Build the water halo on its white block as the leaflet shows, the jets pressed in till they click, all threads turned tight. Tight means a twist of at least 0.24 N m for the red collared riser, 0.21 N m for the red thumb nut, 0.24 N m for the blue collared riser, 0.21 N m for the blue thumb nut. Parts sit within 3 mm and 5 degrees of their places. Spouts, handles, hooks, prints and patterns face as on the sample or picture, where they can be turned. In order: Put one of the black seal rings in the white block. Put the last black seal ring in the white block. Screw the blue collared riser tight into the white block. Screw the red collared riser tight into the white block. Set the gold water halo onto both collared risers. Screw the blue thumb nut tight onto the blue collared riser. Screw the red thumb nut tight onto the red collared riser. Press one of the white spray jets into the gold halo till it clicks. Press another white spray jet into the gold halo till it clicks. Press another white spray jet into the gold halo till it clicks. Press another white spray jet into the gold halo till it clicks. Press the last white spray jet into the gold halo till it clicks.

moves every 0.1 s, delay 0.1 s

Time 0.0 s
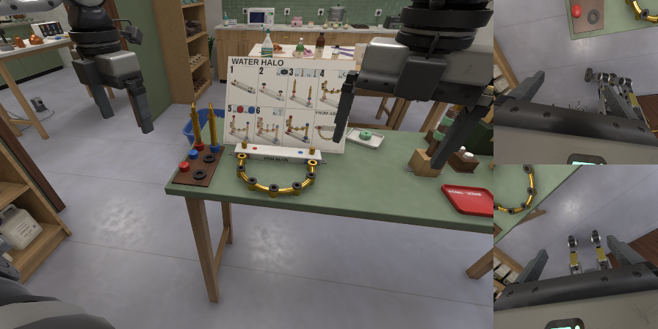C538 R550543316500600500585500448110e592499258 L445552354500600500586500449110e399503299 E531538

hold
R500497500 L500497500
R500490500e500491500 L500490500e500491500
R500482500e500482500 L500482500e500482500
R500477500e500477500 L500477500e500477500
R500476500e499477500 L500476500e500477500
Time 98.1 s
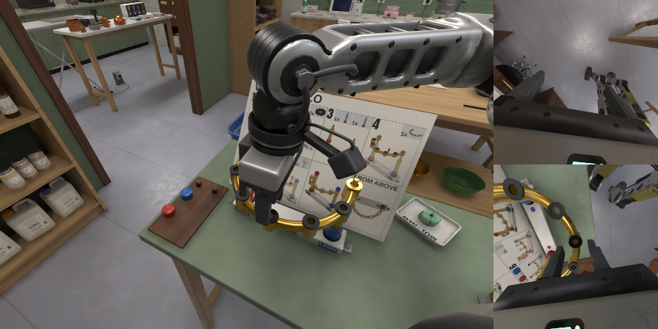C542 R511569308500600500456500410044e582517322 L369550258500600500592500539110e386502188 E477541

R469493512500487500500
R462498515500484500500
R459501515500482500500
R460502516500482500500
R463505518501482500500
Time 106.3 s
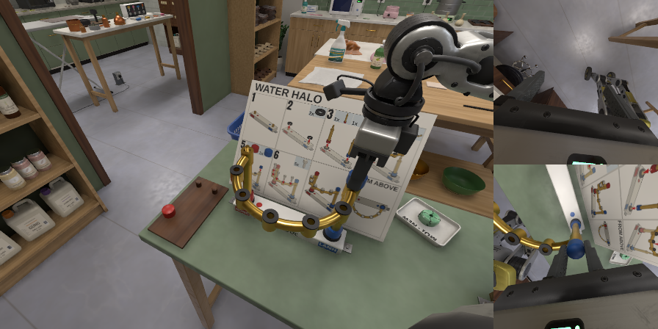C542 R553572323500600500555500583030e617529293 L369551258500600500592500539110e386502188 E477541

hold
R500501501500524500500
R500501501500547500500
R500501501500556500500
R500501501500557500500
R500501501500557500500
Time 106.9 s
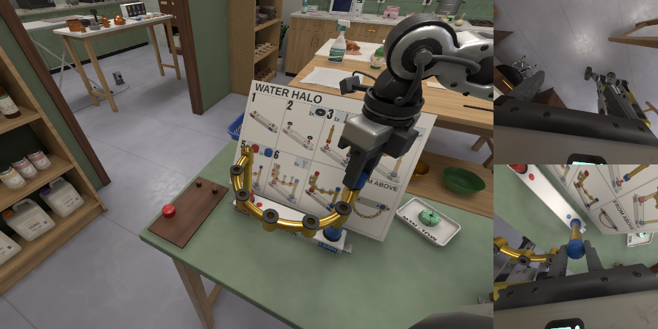C542 R553572323500600500594500534030e617529293 L369551258500600500592500539110e386502188 E477541

R500501501500557500500
R500501501500558500500
R499501501500558500500e500497499
R499501501500558500500
R499501501500557500500
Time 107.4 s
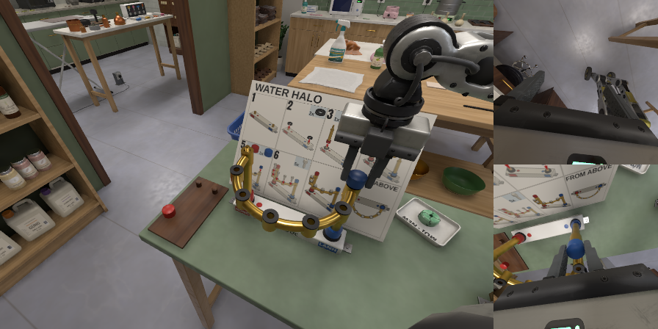C542 R553572323500600500583500444030e617529293 L369551258500600500592500539110e386503188 E477541

R499501501500557500500
R499501501500558501500
R499501501500558501500
R499501501500557500500
R499501501500557500500
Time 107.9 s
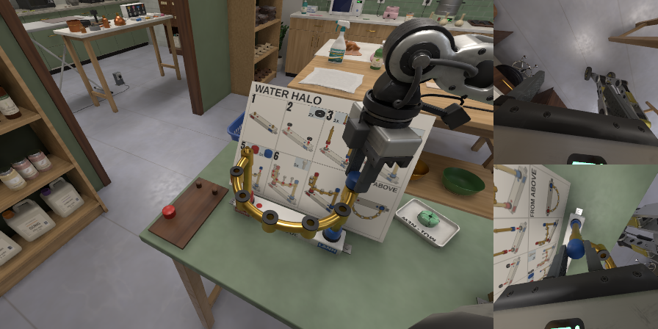C542 R553573323500600500483500402030e617529293 L369551258500600500592500539110e386503188 E477541

R499501501500558500500
R499501501500558500500
R499501501501557500500
R499501502500557500500
R499501502500558500500
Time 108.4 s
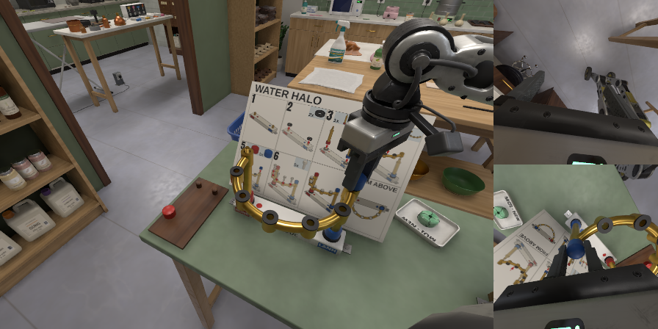C542 R553573323500600500410500456030e617530293 L369551258500600500592500539110e386503188 E477541

R500501502501558500500
R500501502501557500500
R500501502500557500500
R500501502500558500500e500497499 Le501500500
R500501501501558500500
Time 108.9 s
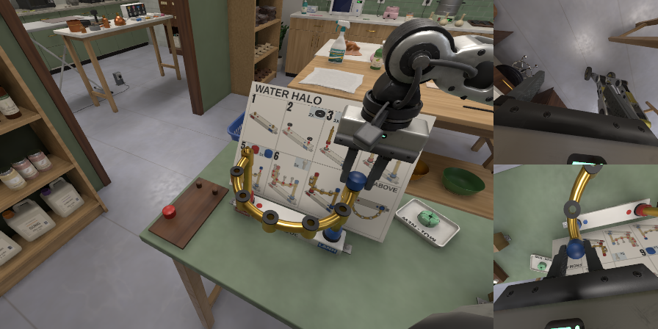C542 R553573323500600500417500555030e617530293 L369551258500600500592500539110e386503188 E477541

R500501501500560500500
R500501501500559500500
R500501501500553500500
R500501501500534500500
hold
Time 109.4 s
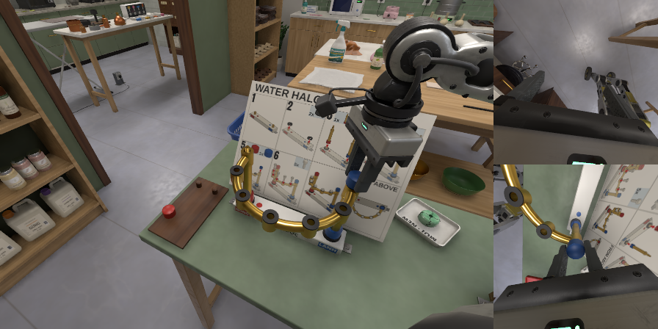C542 R553573323500600500505500600030e617529293 L369551258500600500592500539110e386502188 E477541

R500501501500503500500
hold
hold
R500501501500500500512
hold
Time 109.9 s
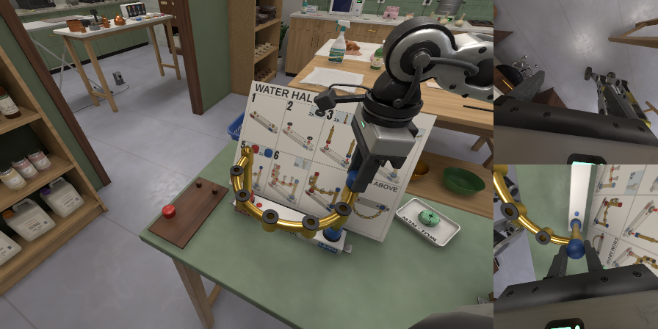C542 R553573323500600500516500599030e617529293 L369551258500600500592500539110e386502188 E477541

hold
hold
R500500500500496500500
R500500500500477500500
R500500500500457500500
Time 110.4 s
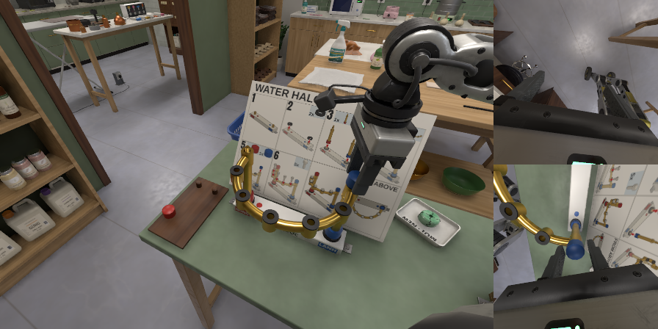C542 R553573323500600500514500599042e617529293 L369551258500600500592500539110e386502188 E477541

R500500500500447500500
R500500500500445500500
R500500500500444500500
R500500500500444500500
R500500500501445500500
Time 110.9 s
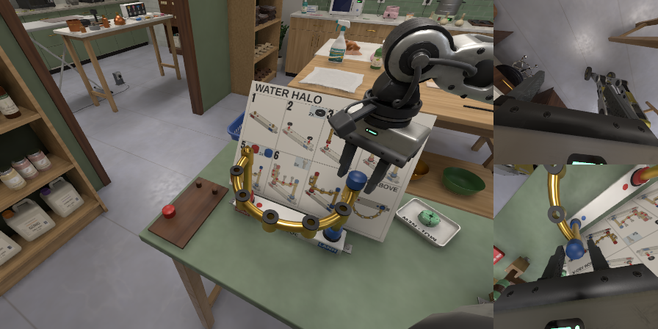C542 R553573323500600500423500563042e617529293 L369551257500600500592500539110e386502188 E477541

R500500500501445500500
R500500500500444500500
R500500500500444500500
R500500500500445500500e500497499 Le500501500
R500500500500445500500
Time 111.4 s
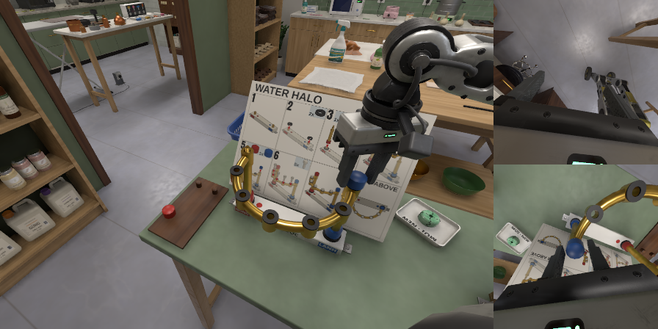C542 R553573323500600500403500476042e617530293 L369551257500600500592500539110e386502188 E477541

R500499500500444500500
R500501500500444500500
R500500500500445500500
R500500500500445500500
R500500500500444500500
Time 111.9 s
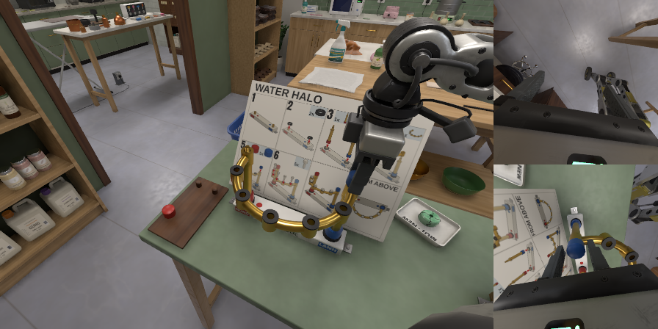C542 R553573323500600500480500402042e617529293 L369551257500600500592500539110e386502188 E477541

R500500500500444500500
R500500500500445500500
R500500500500445500500
R500500500500444500500
R500500500500444500500
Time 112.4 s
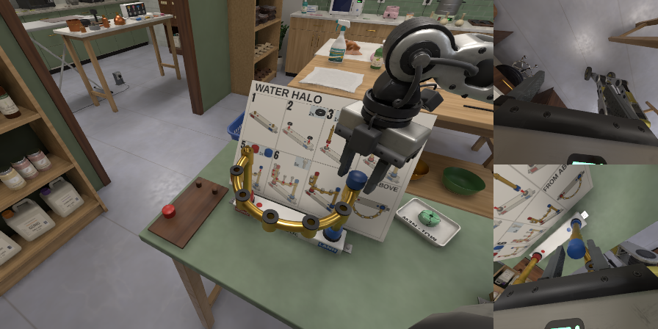C542 R553573323500600500573500432042e617529293 L369551257500600500592500539110e386502188 E477541

R500500500500445500500
R500500500500445500500
R500500500500444500500e500497499 Le500500501
R500500500500444500500
R500500501501445500500
